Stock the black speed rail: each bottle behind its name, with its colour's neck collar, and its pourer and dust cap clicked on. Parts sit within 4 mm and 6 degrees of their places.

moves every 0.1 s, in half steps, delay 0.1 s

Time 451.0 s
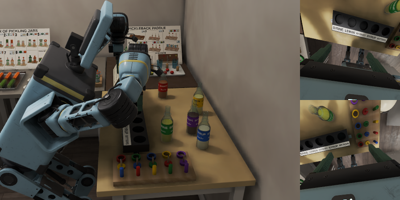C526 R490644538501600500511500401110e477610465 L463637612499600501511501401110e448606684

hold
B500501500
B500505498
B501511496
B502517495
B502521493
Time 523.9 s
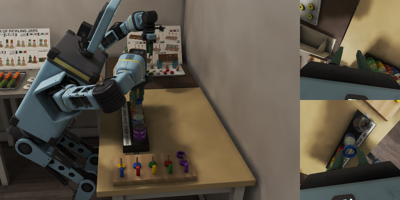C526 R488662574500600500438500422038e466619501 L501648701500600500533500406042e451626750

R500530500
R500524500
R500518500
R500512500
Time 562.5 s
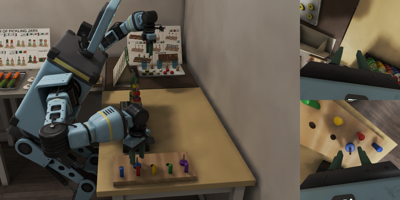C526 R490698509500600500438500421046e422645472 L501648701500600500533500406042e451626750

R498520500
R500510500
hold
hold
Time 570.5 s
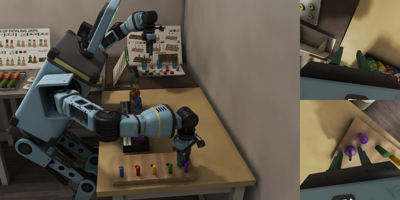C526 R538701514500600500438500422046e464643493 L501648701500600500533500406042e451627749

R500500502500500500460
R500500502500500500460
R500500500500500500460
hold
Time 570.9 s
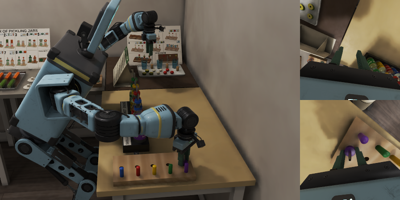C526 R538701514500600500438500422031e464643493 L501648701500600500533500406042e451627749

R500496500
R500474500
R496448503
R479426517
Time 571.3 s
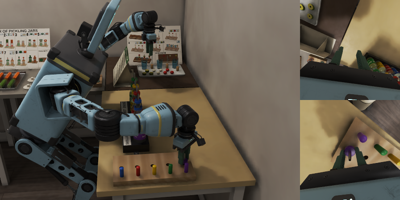C526 R538696514500600500438500422031e464641493 L501648701500600500533500406042e451627749

R461416531e481464486
R451414539e474464485
R444418546e477468487
R439424550e477470488
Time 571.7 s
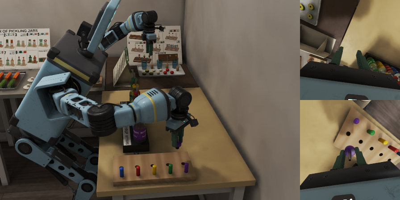C526 R527678523501600500438500422031e459634489 L501648701500600500533500406042e451626750

R437426552
R433432553
R432432555
R430438558
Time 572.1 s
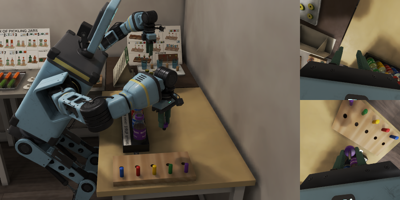C526 R513662534501600500438500422031e455628488 L501648701500600500533500406042e451626750

R427444560
R425454561
R427466560e495476503
R437490552e497480505
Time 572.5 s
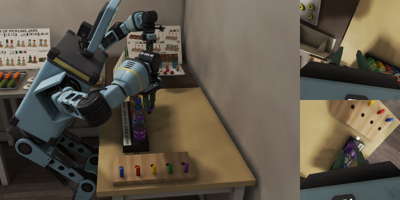C526 R497652547501600499438500422031e454623489 L501648701500600500533500406042e451626749

R449508541e498490502
R472510524502500502500
R492504510
hold
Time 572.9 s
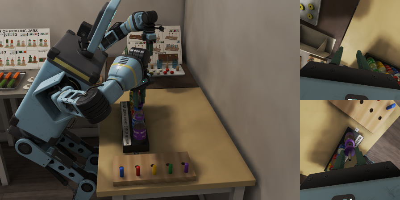C526 R490653553500600500438500422031e454622489 L501648701500600500533500406042e451626750

hold
R500508500
R500516500
R500522498
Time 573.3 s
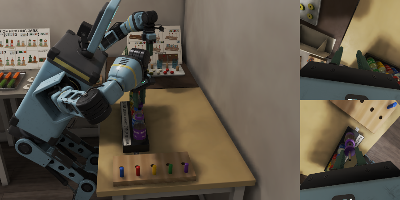C526 R490655553500600500438500422031e454622489 L501648701500600500533500406042e451626750

R500522498
R500522500
R500524500
R500524500
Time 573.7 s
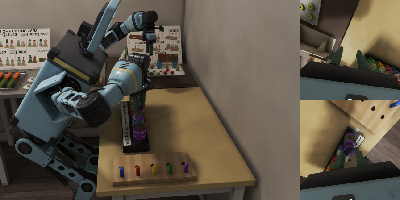C526 R490660553500600500438500422031e454625488 L501648701500600500533500406042e451626750

R500520500
R500522500
hold
R500514500
R500504500
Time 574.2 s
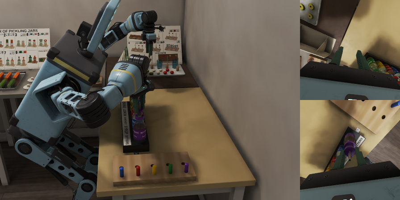C526 R490661553501600500438501422031e454625488 L500648701500600500533500406042e451626750

R500502500
hold
hold
R500502500500500500515
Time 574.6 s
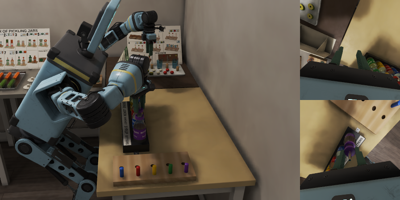C526 R490661553501600500438501422031e454625488 L501648701500600500533500406042e451626750

hold
hold
hold
R500492500
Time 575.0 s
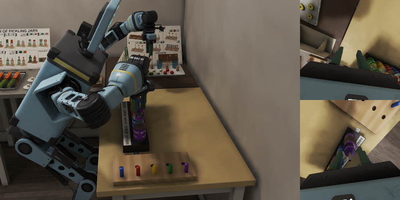C526 R490661553501600500438501422046e454625488 L501648701500600500533500406042e451626750

R502478498
R507474486e494486501
R520482469
R532500448500500500483
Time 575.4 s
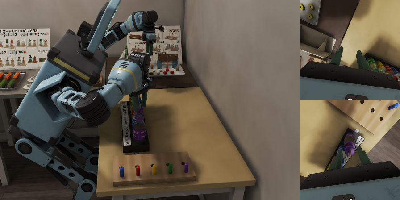C526 R492656550501600500438501422046e452624487 L501647701500600500533500406042e451626750

R541518434
R547532425
R551542420
R552550417e480522484
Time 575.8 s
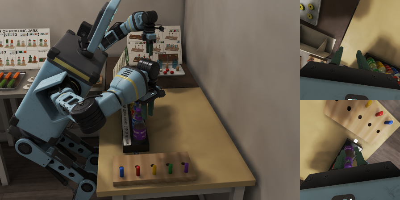C526 R502663534500600501438500422029e449630483 L501648701500600500533500406042e451626750

R550554418
R549556420
R549560422
R549560424
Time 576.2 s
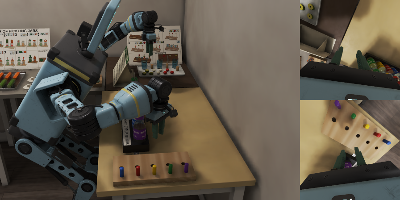C526 R513675516500600501438500422029e446635481 L501648701500600500533500406042e451626750

R546560427498498500500
R541554434
R536544446
R523530464500500498500
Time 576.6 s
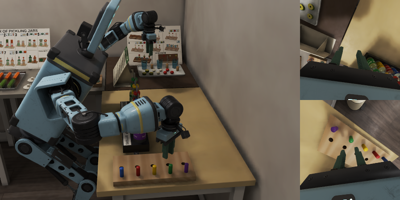C526 R522686501499600500438499421029e449639482 L501648701500600500533500406042e451626750

R511514485
hold
hold
hold
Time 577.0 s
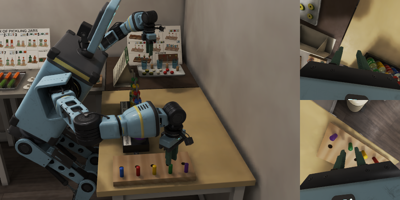C526 R524688500500600500438500421029e449640482 L501648701500600500533500406042e451626750

hold
R500522500
R498542498
R497548496
R500540498
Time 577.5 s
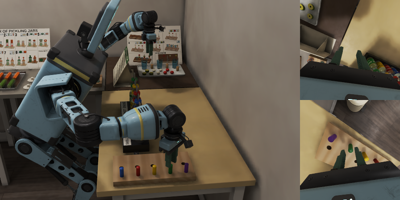C526 R523694499500600500438500421029e449642482 L501648701500600500533500406042e451626750

R500526500e498500498
R500512500 Le496494501
hold
hold
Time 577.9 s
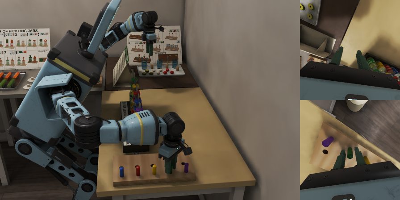C526 R523699499500600500438500421029e449641482 L501647701500600500533500406042e450625750

hold
R500500500500500500471
hold
hold
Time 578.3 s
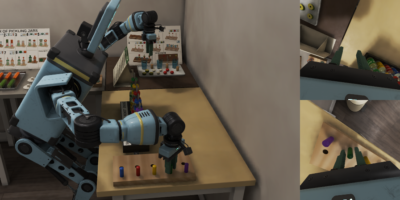C526 R523699499500600500438500421022e449642482 L501648701500600500533500406042e451626750

hold
R500496500
R498476502
R497456507
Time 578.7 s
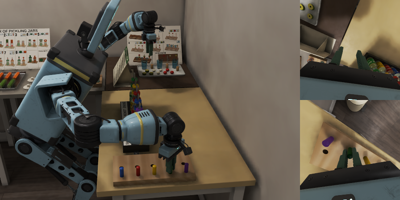C526 R523698499500600500438500421015e448641482 L501648701500600500533500406042e450626750

R493444524
R487440544
R482438561
R477440576
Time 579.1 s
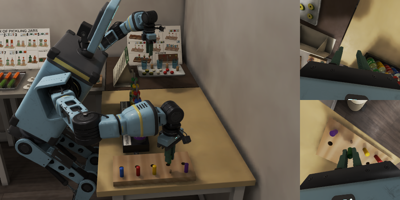C526 R521686506500600500438500421015e449637482 L501648701500600500533500406042e450626750

R475442585
R474446589
R473450594
R471454596
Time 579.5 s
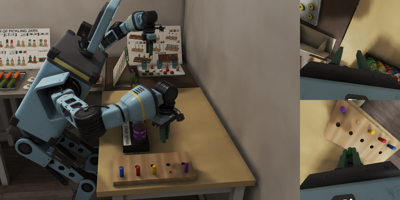C526 R515673525500600500438500421015e453633485 L501648701500600500533500406042e451626750

R471456596e528468527
R471458596e531464532
R472460598e534468536
R472462598e538468543
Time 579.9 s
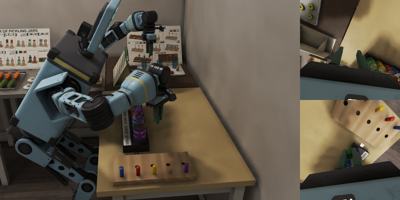C526 R509663546500600500438500421015e460626492 L501647701500600500533500406042e451626750

R472464598e537464547
R470466598
R470466600
R470468600
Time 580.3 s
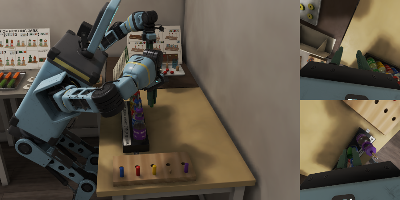C526 R502656568500600500438500421015e468618504 L501647701500600500533500406042e451626750

R470468600
R470470600e528460574
R470472600500502500500e523458579
R470474600e520462584
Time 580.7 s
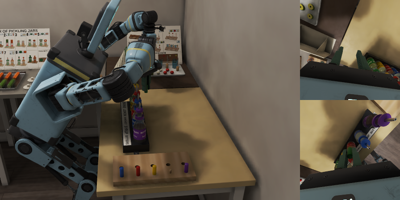C526 R496649590500600499438500421015e475610521 L501648701500600500533500406042e451626750

R470476602e516466587
R468478603
R468482603
R470486600
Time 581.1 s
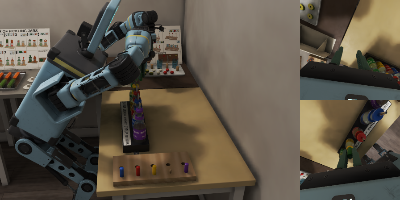C526 R489644613500600499438499422015e478603541 L501648701500600500533500406042e451626750

R473492594
R475498585e494486577
R480506568
R484510548
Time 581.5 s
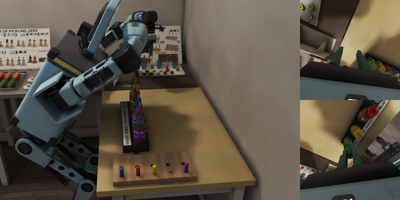C526 R483642633500600499438499422015e477600559 L501648701500600500533500406042e451626750

R491508526
hold
hold
hold
